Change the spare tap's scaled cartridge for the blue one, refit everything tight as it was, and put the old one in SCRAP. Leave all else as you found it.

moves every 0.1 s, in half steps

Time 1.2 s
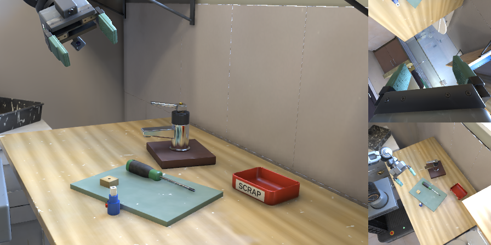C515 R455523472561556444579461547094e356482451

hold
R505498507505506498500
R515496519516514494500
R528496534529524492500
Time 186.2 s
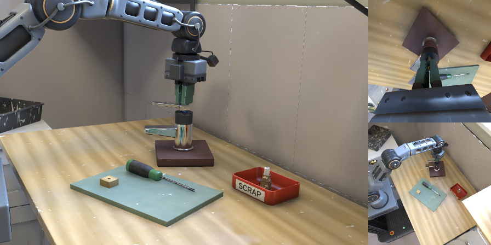C515 R500564543498600500574501433007e429504499

R500500500496610503500
R500500500497608501500
R500500500497608501500
R500500500497608501500
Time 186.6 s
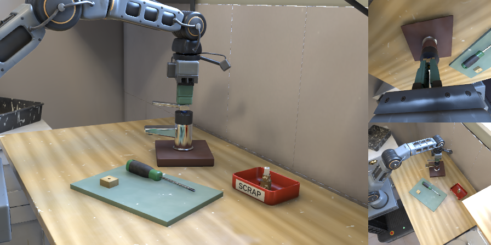C515 R500564543498600500500500400007e430505499

R500500500496608500500
R500500500495608502500
R500500500496610503500
R500500500497610501500
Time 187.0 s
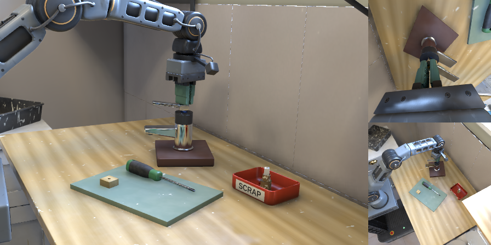C515 R500564543497600500426498433007e430505499

R501500498496608500500
R500500500495608502500
R500500500495608502500
R500500500496610500500
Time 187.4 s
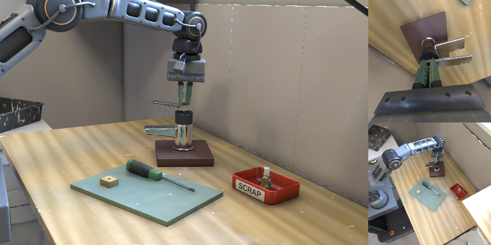C515 R501564543497600500401497510007e430505499

R500500500496610500500
R500500500497600501510
R500500500497562501509
hold
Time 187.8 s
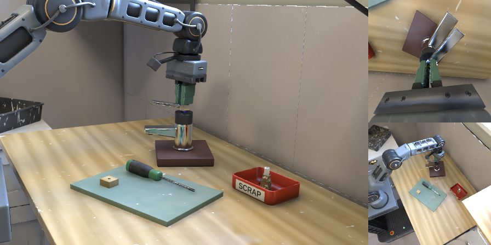C515 R501564543496600500429497571012e430505499

hold
R501500498500500500500
hold
hold
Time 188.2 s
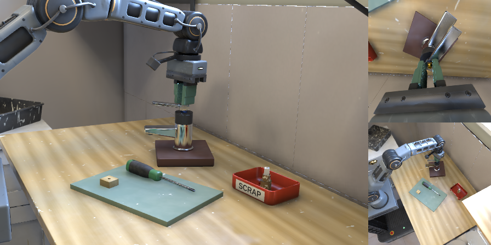C515 R501564543496600500430497572016e430506499

hold
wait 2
R500500500502454496500
R500500500502408492500
R500498500503392495500
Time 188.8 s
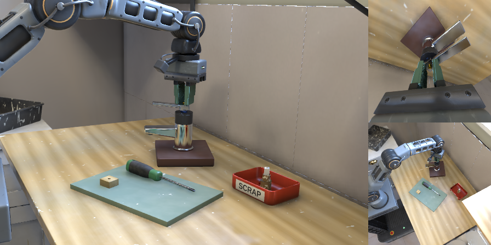C515 R501564543500600500406500534016e429504499

R499498502501392498500
R500500500500392500500
R500500500500390500500
R500500500500390500500
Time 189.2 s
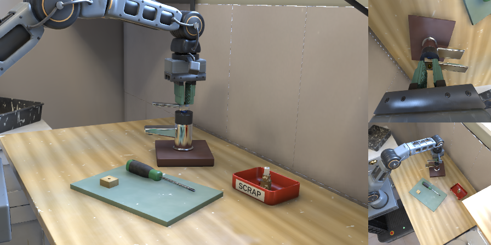C515 R501564543500600500407500463016e429504499

R500500500500392500500
R500500500500392500500
R500500500500390500500
R500500500500392500500
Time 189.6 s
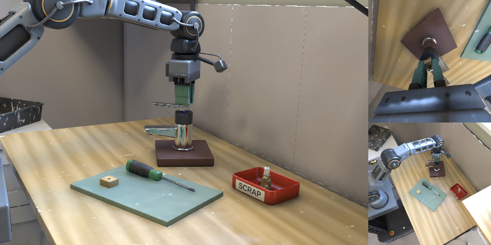C515 R501564543500600500476500403016e429504499

R500500500500392500500
R500500500500392500500
R500500500500392500500
R500500500500390500500
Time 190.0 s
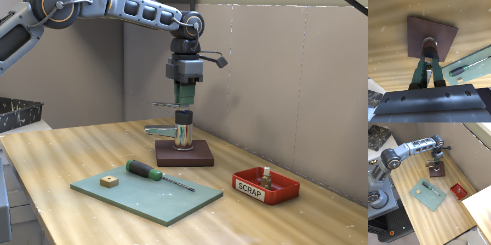C515 R501564543500600500555500417016e429504499

R500500500500390500500
R501500498500392500500
R501500498500392500500
R500500500500392500500
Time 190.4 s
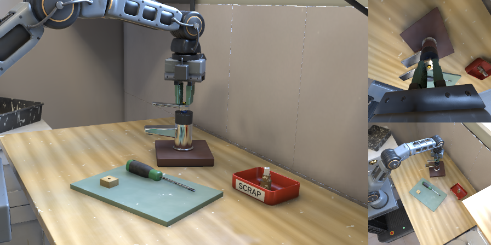C515 R501564543500600500599500485016e429504499

R499500502500392500500
R500500500500392500500
R500500500500392500500
R500500500501390498500
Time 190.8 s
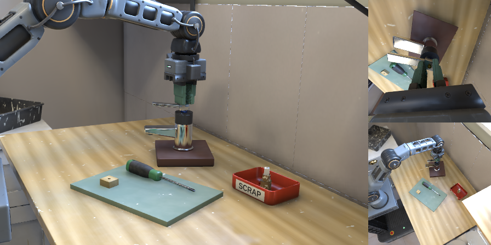C515 R501564543500600500578500563016e429504499

R500500500500390500500
R500500500500392500500
R500502500501392503500
R500500500502390505500
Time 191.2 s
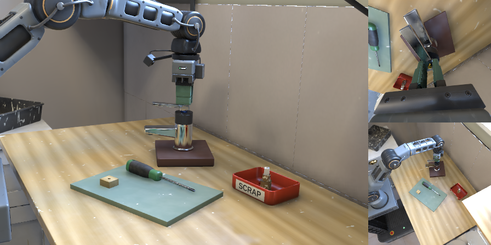C515 R500564543499600500516500599016e429504499

R500502500502398505484
R500502500501438503500
R500500500
R500500500500498500500
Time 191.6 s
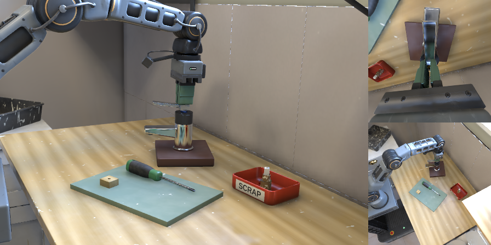C515 R500564543496600500468499595008e430506499

hold
hold
R500500500500508500500
R500500500498546499500
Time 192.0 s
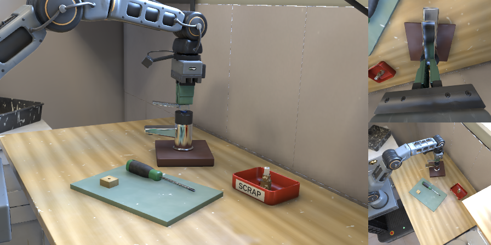C515 R500564543496600500475499597007e430505499

R500500500497588501500
R500500500496604500500
R500500500495608502500
R500500500495608502500
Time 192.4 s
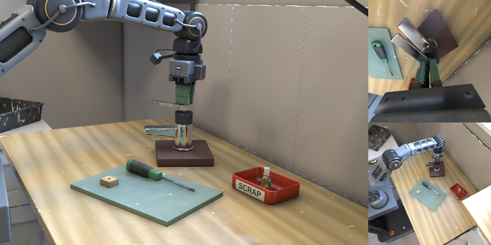C515 R500564543496600500551502586007e430505499

R501500498495608502500
R501500498493608501500
R501500498493610501500
R500500500495610502500
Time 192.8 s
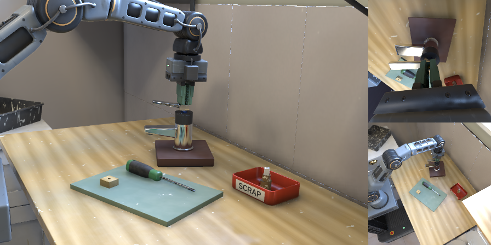C515 R500564543496600500598504520007e430506499

R500500500495608502500
R500500500495608502500
R500500500495608502500
R500500500496610500500
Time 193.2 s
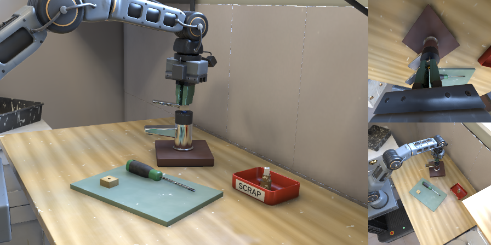C515 R501564543495600500580504441007e431506500

R501500498494610499500
R501500498493608501500
R500500500493608501500
R500500500494608499500
